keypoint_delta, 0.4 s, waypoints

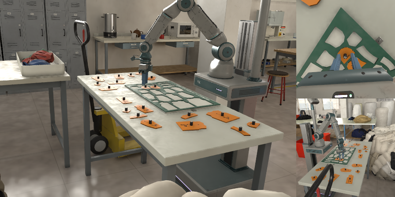R -5 462 1829, 1 100 0, 33 -1 94, 32. Base. Camera 1329, 1 30 95, 100 -4 0

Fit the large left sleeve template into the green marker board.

R409480561524500498476500503 B500500500
